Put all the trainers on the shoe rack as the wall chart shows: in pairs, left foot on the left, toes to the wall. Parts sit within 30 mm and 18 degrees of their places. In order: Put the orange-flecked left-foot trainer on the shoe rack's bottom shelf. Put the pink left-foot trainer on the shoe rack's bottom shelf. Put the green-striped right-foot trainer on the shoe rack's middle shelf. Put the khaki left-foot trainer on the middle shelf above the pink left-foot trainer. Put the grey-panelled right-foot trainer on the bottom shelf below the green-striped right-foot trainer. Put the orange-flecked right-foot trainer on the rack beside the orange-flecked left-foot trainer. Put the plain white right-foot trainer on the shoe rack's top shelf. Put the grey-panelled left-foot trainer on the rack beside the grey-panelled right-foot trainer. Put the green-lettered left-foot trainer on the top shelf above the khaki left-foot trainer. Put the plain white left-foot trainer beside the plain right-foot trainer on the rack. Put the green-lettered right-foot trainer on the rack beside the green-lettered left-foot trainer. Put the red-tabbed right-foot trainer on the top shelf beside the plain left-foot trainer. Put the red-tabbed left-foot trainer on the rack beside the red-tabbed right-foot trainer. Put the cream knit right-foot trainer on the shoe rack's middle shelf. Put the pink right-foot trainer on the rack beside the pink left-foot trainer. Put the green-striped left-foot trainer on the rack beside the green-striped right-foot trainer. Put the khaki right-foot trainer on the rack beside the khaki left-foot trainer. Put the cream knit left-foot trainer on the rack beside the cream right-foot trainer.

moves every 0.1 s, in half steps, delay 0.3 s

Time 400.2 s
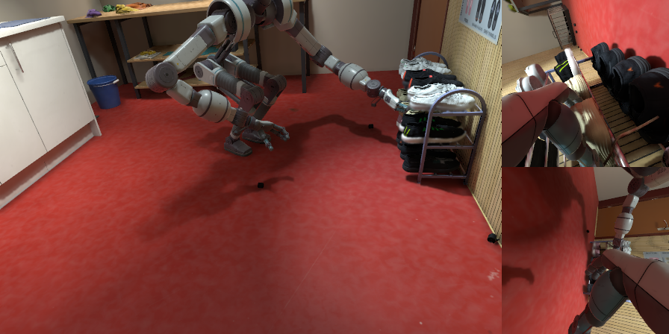C530 R516715670556567451566500576108t521493653i530622655m505622654e393602636 L713710724594530481520501598106t522510653i530381654m506388654e605652846

Lt499496501i499504501
Lt499496501i499504501
Lt500496500
Lt500496500
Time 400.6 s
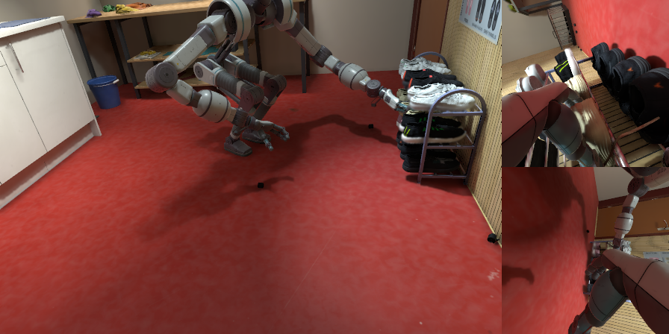C530 R516715670556567451566500576108t521493653i530622655m505622654e393602636 L713710724594530481520501598103t522509653i530383654m506387654e605652846

L500498500t500500499i500499500m500497500
L500494503t500498500
L501484502t500499500m500498500
L501466502t500495501i500502500m500501500
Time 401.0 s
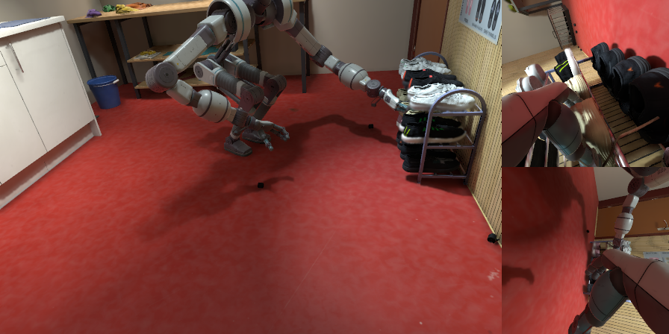C530 R516715670556567451566500576108t521493653i530622655m505622654e393602636 L713710724594530481520500598097t522504653i529387655m506387654e605652846

L500450503t500494501i500503500m500502500
L494440502t500496500i500501500m500501500e550430536
L483438504t499500500i500497500m500498500e543430537
L458450510t500503499i500495500m500497500e524442543
